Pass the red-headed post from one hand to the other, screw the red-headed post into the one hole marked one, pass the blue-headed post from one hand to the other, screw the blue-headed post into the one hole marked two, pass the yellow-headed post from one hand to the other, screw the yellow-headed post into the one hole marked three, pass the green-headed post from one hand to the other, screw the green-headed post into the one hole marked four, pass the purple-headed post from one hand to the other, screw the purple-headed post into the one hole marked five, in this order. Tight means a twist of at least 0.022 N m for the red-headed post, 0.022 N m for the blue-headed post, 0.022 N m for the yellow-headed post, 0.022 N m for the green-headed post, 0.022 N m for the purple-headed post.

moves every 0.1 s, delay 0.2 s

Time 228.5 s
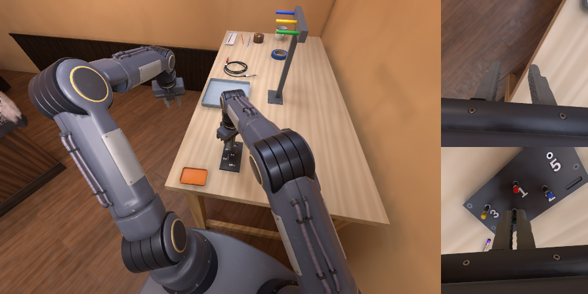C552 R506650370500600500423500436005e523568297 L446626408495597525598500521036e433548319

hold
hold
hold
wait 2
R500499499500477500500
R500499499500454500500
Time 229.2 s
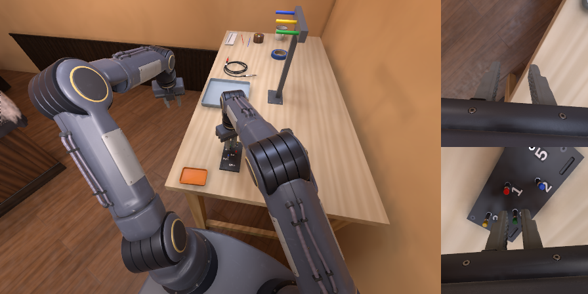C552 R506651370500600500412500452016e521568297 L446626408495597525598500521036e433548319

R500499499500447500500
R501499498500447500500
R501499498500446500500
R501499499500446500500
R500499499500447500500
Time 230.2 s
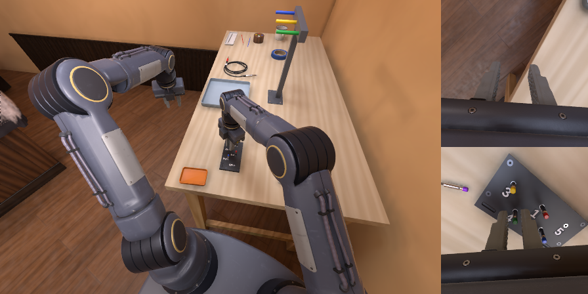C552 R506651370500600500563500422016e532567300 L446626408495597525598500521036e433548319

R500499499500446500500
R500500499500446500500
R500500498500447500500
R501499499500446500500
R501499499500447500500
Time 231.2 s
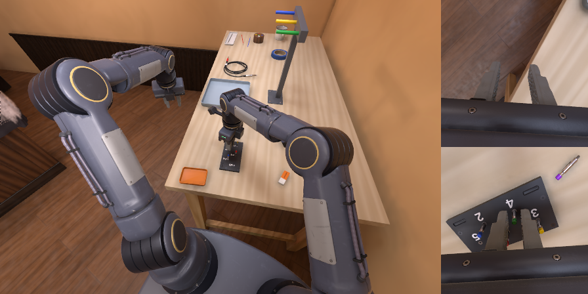C552 R506650370500600500541501591016e543570304 L446626408495597525598500521036e433548319

R500499498500445500500
R501499499501446500500
R501499499501447500500
R500499499500447500500
R500499499500445500500
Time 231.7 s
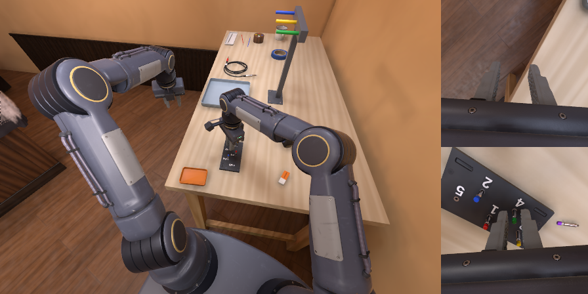C552 R506650370500600500444500583016e547573306 L446626408495597525598500521036e433548319

R500499499500446500500
R501499499500446500500
R501500499500450500500
R500500498500469500500
hold
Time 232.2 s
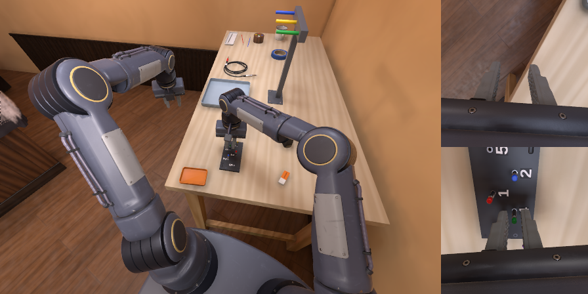C552 R506650370501600500400501497016e551576308 L446626408495597525598500521036e433548319

hold
R501499499500500500484
hold
hold
hold
hold
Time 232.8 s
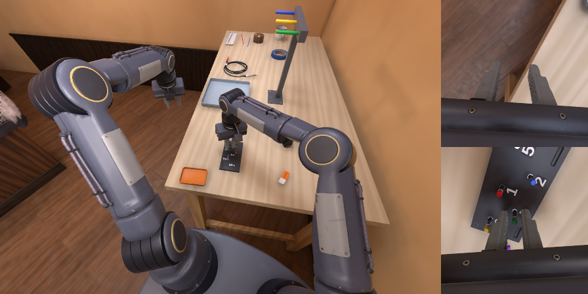C552 R506651370501600500405501470016e552577309 L446626408495597525598500522036e433548319

hold
R501499499500504501500
R501499499500523500500
R500499499500543500500
R500499499501552500500
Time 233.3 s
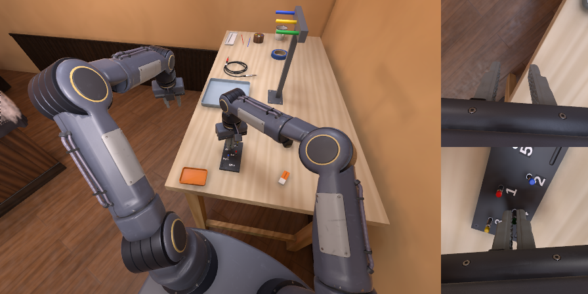C552 R506651370500600500403500476005e552577309 L446626408495597525598500522036e433548319

R500499499501553500500
R500499499500553500500e494498499
R501499499500554500500
R501499499500554499500
R500499499500554499500
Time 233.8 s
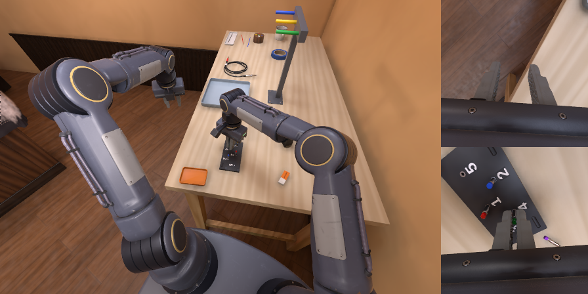C552 R506651370500600499426500567005e549574307 L446626408495597525598500521036e433548319

R500499499500554500500
R500499499501553500500
R500499499500553500500
R500499499500554500500
R500499499500554500500
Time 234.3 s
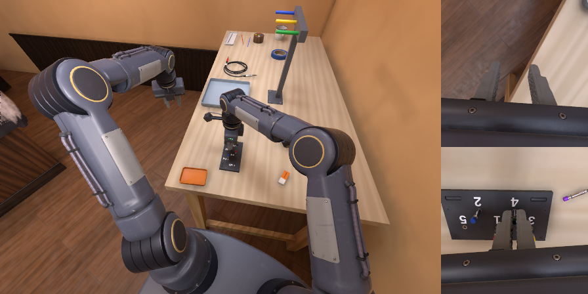C552 R506651370500600500517500599005e545571305 L446626408495597525598500521036e432548319

R500499499500554500500
R500499499500553500500
R500499499500553500500
R500499499500555500500
R500499499500554500500
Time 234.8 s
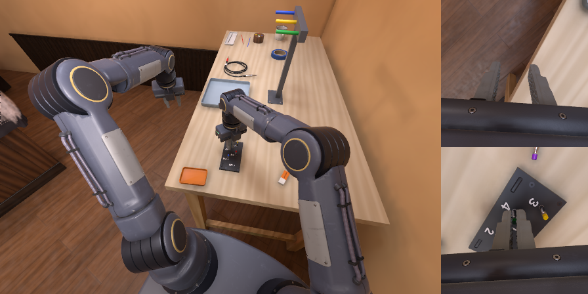C552 R506651370500600500593500538005e539569303 L446626408495597525598500522036e432548319

R500499499500554500500
R500499499500553500500
R501499499501553500500
R501499499501554500500
R501499499500553500500
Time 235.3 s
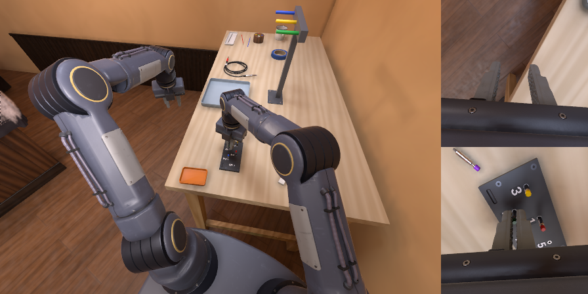C552 R506651370500600500581500441005e534568301 L446626408495597525598500522036e433548319

R500499499500553500500
R500499499500554500500
R500499499500554500500
R501499499501553500500
R501499499501553500500
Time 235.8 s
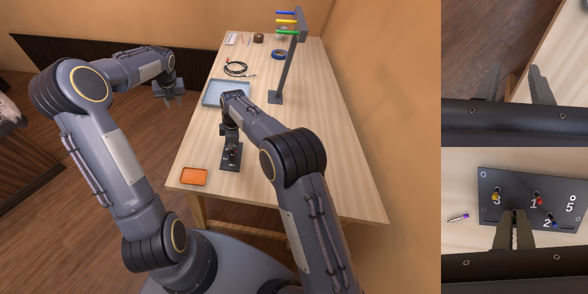C552 R506651370500600500492500400005e527567299 L446626408495597525598500521036e433548319

R501499499500554500500
R501499499500549500511
R500499499500532499500
hold
R501499499501502500500
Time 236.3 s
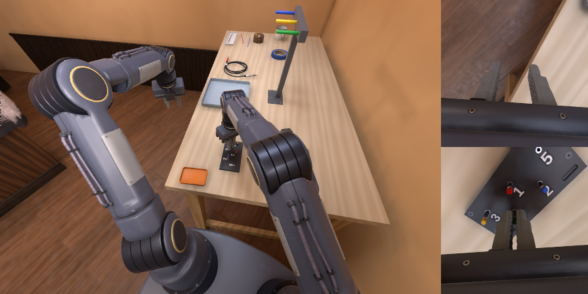C552 R506651370500600500415500448005e522568297 L446626408495597525598500521036e433548319

hold
hold
hold
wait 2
R500499499500477500500
R500499499500454500500
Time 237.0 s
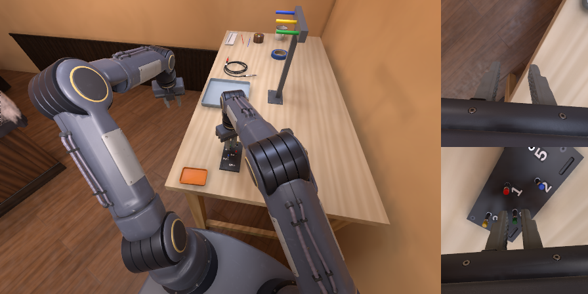C552 R506651370500600500412500452016e521568296 L446626408495597525598500521036e433548319

R500499499500446500500
R501499499500447500500
R501499499500445500500
R501499499500446500500
R500499498500447500500
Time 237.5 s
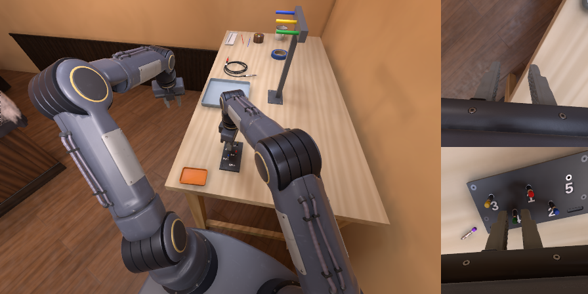C552 R506651370500600500478500402016e525567298 L446626408495597525598500521036e433548319

R500499498500446500500
R500499499500446500500
R501500499500447500500
R501499499500446500500
R500499498500447500500
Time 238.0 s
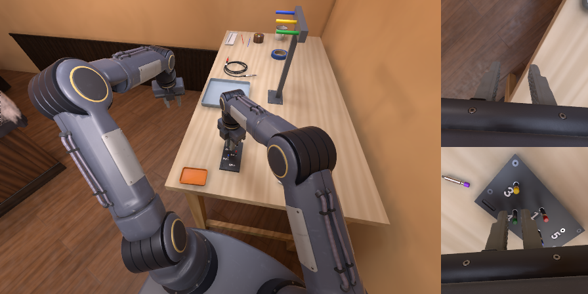C552 R506651370500600500571500430016e531567300 L446626408495597525598500521036e433548319

R500499498500447500500
R501499499500446500500
R501499499500446500500
R500500499500446500500
R500500498500446500500
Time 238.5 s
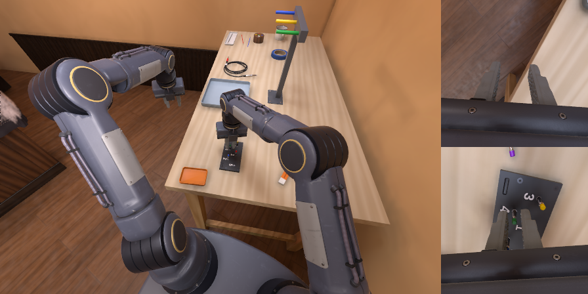C552 R506650370500600500597500522016e538568302 L446626408495597525598500521036e433548319

R501499499500447500500
R500499499500446500500
R500499499500446500500
R500499499500447500500
R501499499500447500500
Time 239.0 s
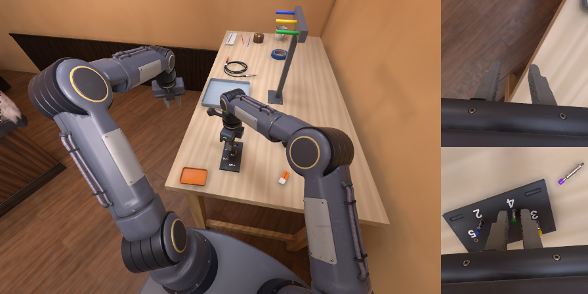C552 R506651370500600500532500595016e543570304 L446626408495597525598500521036e433548319

R501500498500447500500
R501500499500447500500
R500499499501446500500
R500499499501447500500
R501499499500447500500
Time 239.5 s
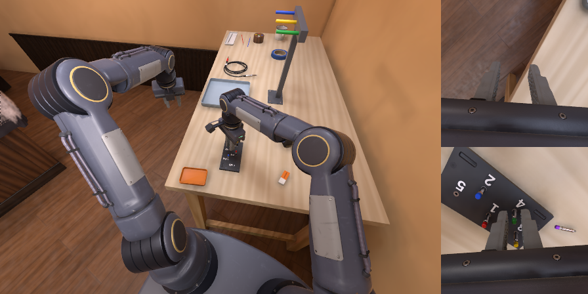C552 R506651370500600499437501578016e547573307 L446626408495597525598500521036e433548319

R501499499500446500500
R500499499500447500500
R500499498500450500500
R500499498500469500500
hold
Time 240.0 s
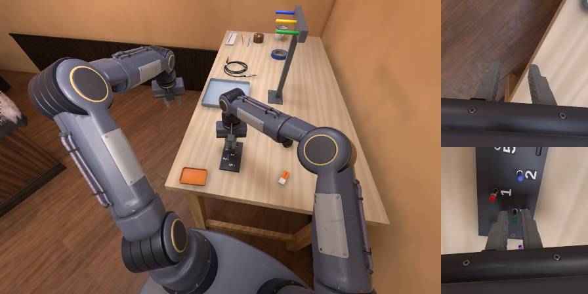C552 R506651370501600500401501489016e551576308 L446626408495597525598500521036e432548319

hold
R501499499500500501484
hold
hold
hold
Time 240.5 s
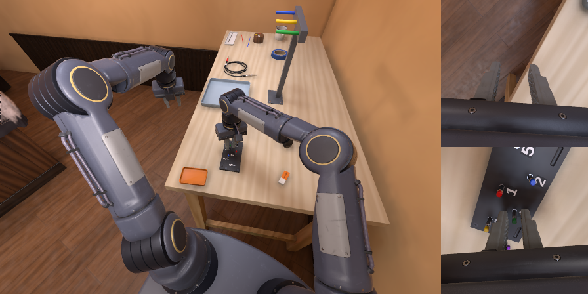C552 R506651370500600500405500470016e552577308 L446626408495597525598500522036e433548319

hold
hold
R501500499500504500500
R501500499500523500500
R500500499500543499500e496500499
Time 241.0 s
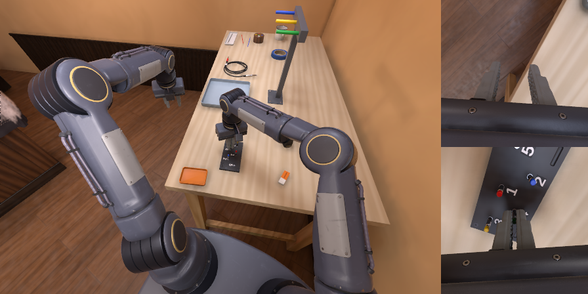C552 R506650370500600500404500471005e552577308 L446626408495597525598500522036e433548319

R500500499500552499500
R501500499500553500500
R501500499501554500500
R500500499500553500500
R500500499500553500500
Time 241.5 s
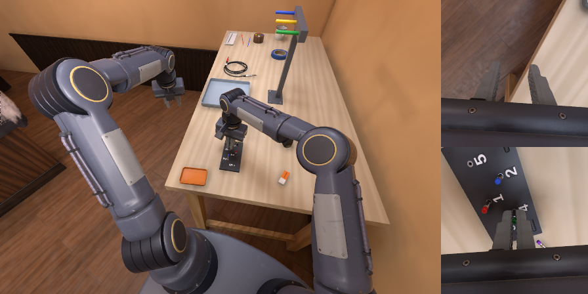C552 R506650370500600500414500551005e550575308 L446626408495597525598500521036e433548319

R500500499500555499500
R500500499500553499500
R500500499500554500500
R500500499501554500500
R500500499500554500500
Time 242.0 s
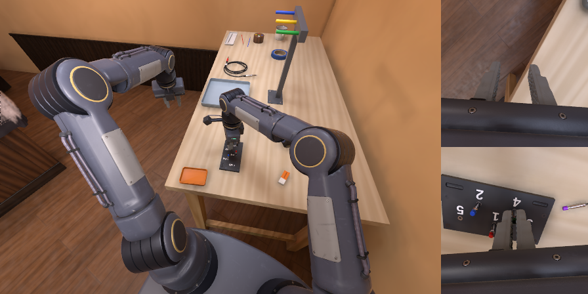C552 R506651370500600499497501600005e546572306 L446626408495597525598500522036e433548319

R500500499500553500500
R500500499500553500500
R500500499500553500500
R500500499500553500500
R500500499501554500500
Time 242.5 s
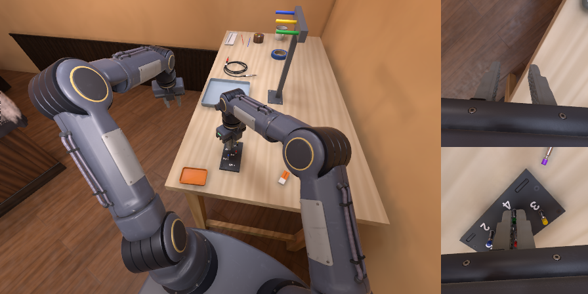C552 R506651370500600499583500555005e541569304 L446626408495597525598500522036e433548319

R500500499501553500500
R500500499500554500500
R500500499500553500500
R501500499500553500500
R501500499500553500500
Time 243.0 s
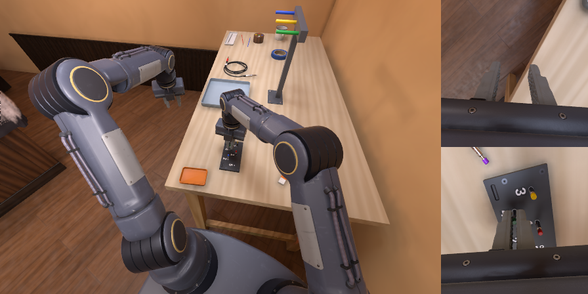C552 R506651370500600500591500458005e535568301 L446626408495597525598500522036e433548319

R501500499500553500500
R500500499501555500500
R500500499501555499500
R501500499500554500500
R501500499500554500500
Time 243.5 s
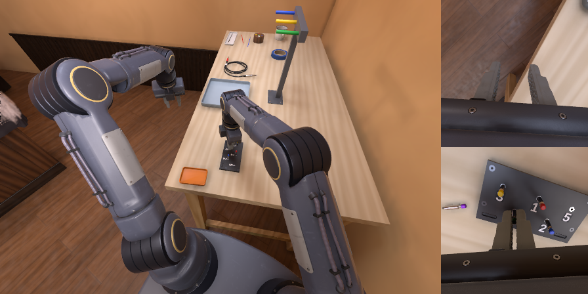C552 R506651370500600500513500401005e529567299 L446626408495597525598500521036e433548319

R501500499500554500500
R501500499500554499500
R501500499500551499511
R501500499501532500500
R501500499501512500500
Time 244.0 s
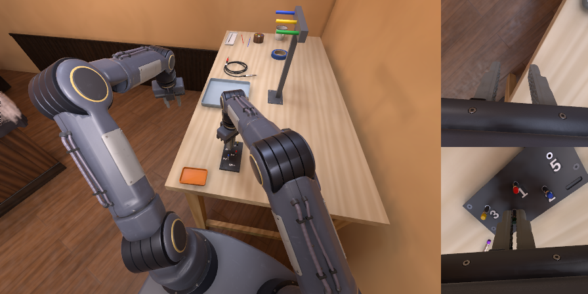C552 R506651370500600500424500435005e523568297 L446626408495597525598500521036e433548319

hold
hold
R500498499500500500500
hold
hold
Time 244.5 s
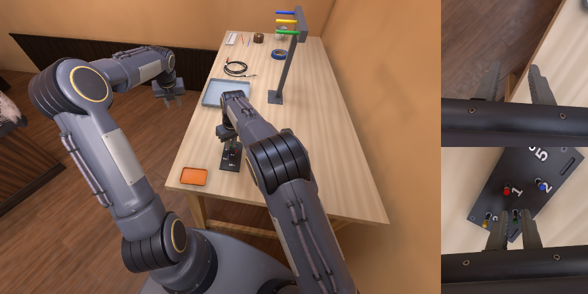C552 R506651370500600500413500452016e521568297 L446626408495597525598500521036e433548319

hold
R500500499500477500500
R500500499500454500500
R501499499500446500500
R501499498500447500500
R500499498500447500500
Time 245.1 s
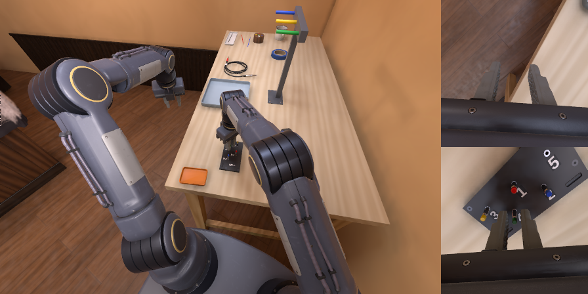C552 R506651370500600500433500425016e523568298 L446626408495597525598500522036e433548319

R500499499500447501500
R500499499500446501500
R501499499500446500500
R501499498500447500500
R501499499500446500500
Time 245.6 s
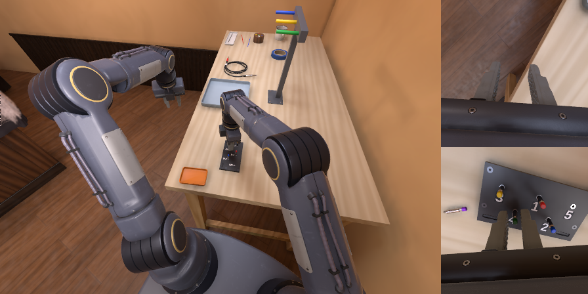C552 R506651370500600500528500404016e529567299 L446626408495597525598500521036e433548319

R500499499500446500500
R500499499500446500500
R500499499500446500500
R501499499500447500500
R501499498500446500500
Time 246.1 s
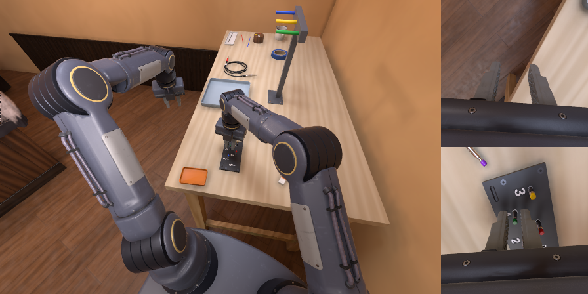C552 R506651370500600500596500473016e535568302 L446626408495597525598500521036e433548319

R501499498500446501500
R500499499500446501500
R500500499500446500500
R500500499500447500500
R501499499500447500500
